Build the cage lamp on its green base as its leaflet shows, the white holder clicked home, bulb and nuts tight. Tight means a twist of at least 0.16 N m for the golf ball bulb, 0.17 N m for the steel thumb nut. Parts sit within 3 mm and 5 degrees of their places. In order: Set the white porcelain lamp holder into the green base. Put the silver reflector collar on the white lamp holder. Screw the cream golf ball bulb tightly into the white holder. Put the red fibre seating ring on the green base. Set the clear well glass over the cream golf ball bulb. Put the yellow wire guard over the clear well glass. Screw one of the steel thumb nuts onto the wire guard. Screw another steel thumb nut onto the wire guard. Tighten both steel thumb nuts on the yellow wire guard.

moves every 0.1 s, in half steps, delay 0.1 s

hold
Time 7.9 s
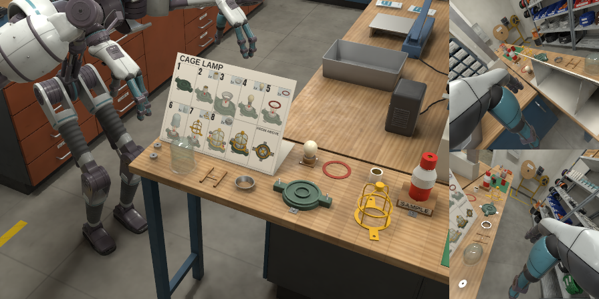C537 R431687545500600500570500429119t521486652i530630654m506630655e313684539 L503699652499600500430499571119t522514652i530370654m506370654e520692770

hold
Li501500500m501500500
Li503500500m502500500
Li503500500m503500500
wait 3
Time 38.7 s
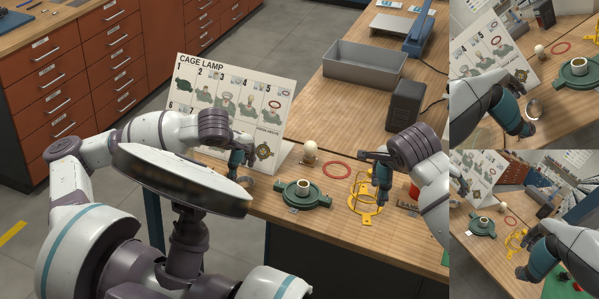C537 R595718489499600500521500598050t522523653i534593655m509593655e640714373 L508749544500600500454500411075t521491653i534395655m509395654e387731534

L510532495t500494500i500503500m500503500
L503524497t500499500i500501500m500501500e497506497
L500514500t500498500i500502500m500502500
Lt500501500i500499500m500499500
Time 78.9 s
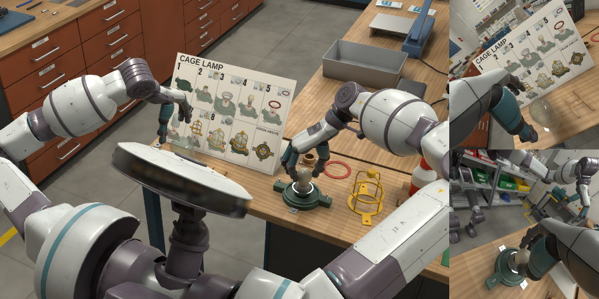C537 R554738530500600500400500495038t519530653i535587654m509589654e616663434 L458726570501600500454500411102t521504654i534381655m509381654e343711510

R500478500t501498500i500502500m500501500
R501466503500492500500t501494500i500505500m500505500
R506458506500480500500t501496500m500504500
R513462511500456500500t501496500i499503500m500503500
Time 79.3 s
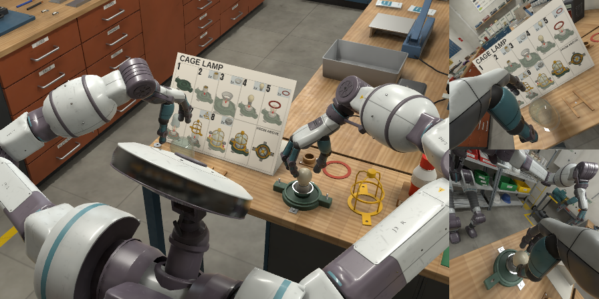C537 R555732530500600500400500491044t521526653i535591654m509591654e616662433 L458726570501600500454500411102t521504654i534381655m509381654e343711510

R523476514500432500500t500495500i499504500m500504500
R529492519500410500500t500492500i499507500m500507500
R532502522499398497500t500490500i500510500m500510500e437522594
R534506525499392497500t500489500i500511500m500511500e430514590
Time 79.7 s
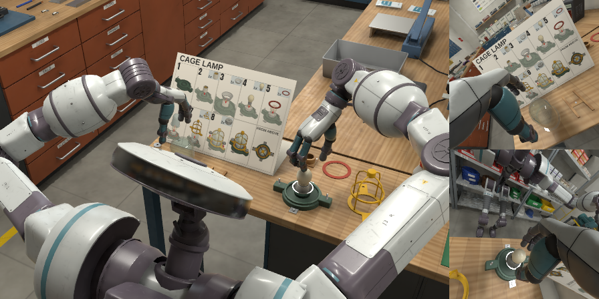C537 R560728533498600501417499444057t521520653i534597654m509598654e610665444 L458726570500600500454500411102t521504654i534381655m509381654e343711510

R532506524499390497500t500488500i500511500m500511500e431510580
R531506521499394497500t500488500i500511500m500511500e434490561
R529506519499402496500t501488500i500511500m500511500e428450540
R529504519500404494500e430430524
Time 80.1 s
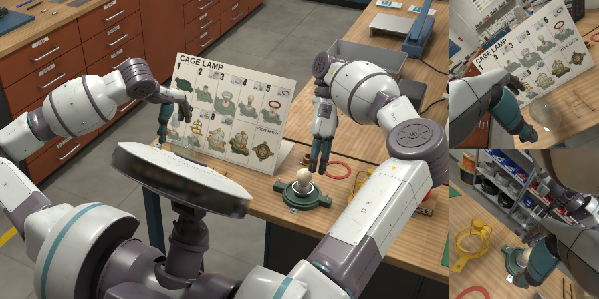C537 R566729538497600500477500403086t521505653i534611655m509612655e597667459 L458726570500600500454500411102t521504654i534381655m509381654e343711510

R531504520500400494500e449444512
R533506520501394496500t500498500m500501500e477464498
R532512522501390496500e498474487
R529516525501388496500e513478475
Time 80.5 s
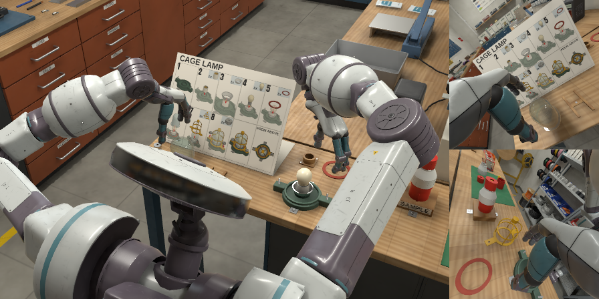C537 R572730542498600500545501411098t522499653i534617654m509617655e588657462 L457726570501600500454500411102t521504654i534381655m509381654e343711510

R525520526501390496500e527484467
R522522527503390499500e539486456
R520522526503390499500e549488445
R520522526503388499500e571516438
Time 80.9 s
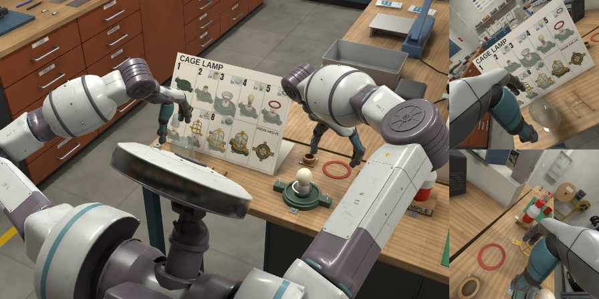C537 R577734547499600499595501468098t521498653i534617654m509617655e593654456 L457726570501600500454500411102t521504654i534381655m509381654e343711510

R522524527504390501500e586538431
R522528527504390501500e586540424
R522524527504390501500e579536420
R519524524504390501500e574544422
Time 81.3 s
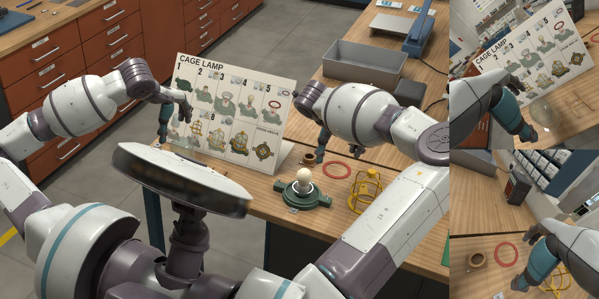C537 R582739553500600498591501542098t521498653i534617654m509618655e607658444 L458726570501600500454500411102t521504654i534381655m509381654e343711510

R519522524503396503500e567552430
R519522524505402504500e557554440
R520520522505412504500e545548452
R517520519505422504500
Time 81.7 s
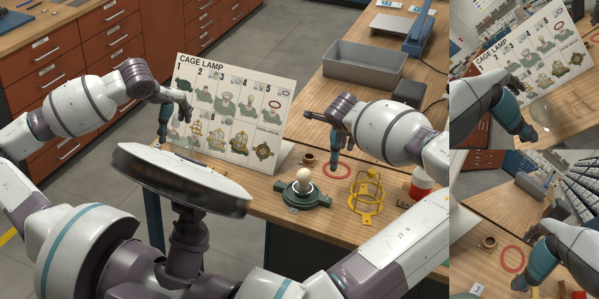C537 R585743558501600498541501591098t521498653i534617654m509618655e619667431 L457726570501600500454500411102t521504654i534381655m509381654e343711510

R513514517503434503500
R510512514503448503500
R507508509503466503500
R505506504501484503500
